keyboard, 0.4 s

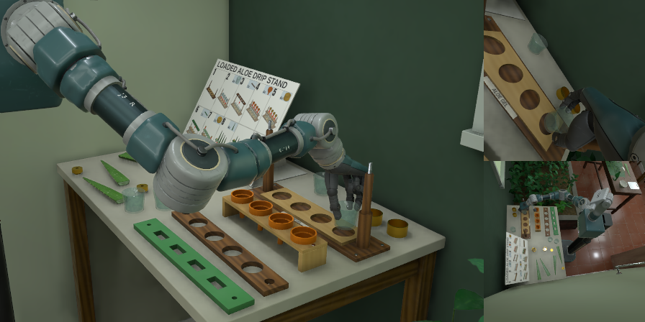R 230 523 1111, 15 98 -14, 66 1 75, 47, tips 15 15 124, 24 76 126, 6 77 126, -10 43 55, -22 42 50. Base. Camera 595, 0 35 94, 100 -1 0

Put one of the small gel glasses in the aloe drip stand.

> a1 f3 s1 x15
